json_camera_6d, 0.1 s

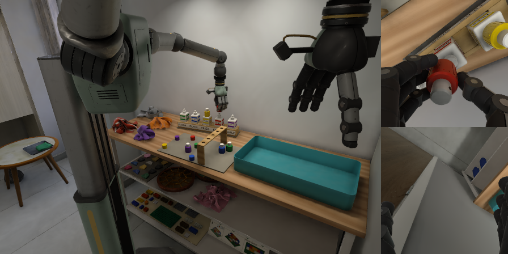R 234 -17 399, 5 91 41, 0 -41 91, 126, tips 0 -75 145, 23 74 147, 0 74 147, -23 74 147. L 187 -125 1457, 4 91 40, -39 -36 85, 31, tips 0 23 145, 23 -17 146, 0 -26 148, -23 -17 146. Base. Camera 670, -5 -91 -41
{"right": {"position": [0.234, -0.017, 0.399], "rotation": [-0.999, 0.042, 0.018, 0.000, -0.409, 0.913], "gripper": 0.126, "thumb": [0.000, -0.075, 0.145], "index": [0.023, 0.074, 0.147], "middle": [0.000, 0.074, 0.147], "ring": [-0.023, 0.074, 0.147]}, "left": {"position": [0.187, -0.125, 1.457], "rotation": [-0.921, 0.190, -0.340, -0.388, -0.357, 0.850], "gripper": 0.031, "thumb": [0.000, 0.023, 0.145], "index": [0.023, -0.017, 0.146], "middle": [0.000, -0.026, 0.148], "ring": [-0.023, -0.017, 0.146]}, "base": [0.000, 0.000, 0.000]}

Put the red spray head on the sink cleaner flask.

{"right": {"position": [0.234, -0.017, 0.399], "rotation": [-0.999, 0.043, 0.019, 0.000, -0.409, 0.912], "gripper": 0.126, "thumb": [0.000, -0.075, 0.145], "index": [0.023, 0.074, 0.147], "middle": [0.000, 0.074, 0.147], "ring": [-0.023, 0.074, 0.147]}, "left": {"position": [0.187, -0.126, 1.470], "rotation": [-0.901, 0.211, -0.379, -0.432, -0.353, 0.830], "gripper": 0.016, "thumb": [0.000, 0.020, 0.144], "index": [0.023, -0.019, 0.146], "middle": [0.000, -0.019, 0.146], "ring": [-0.023, -0.019, 0.146]}, "base": [0.000, 0.000, 0.000]}
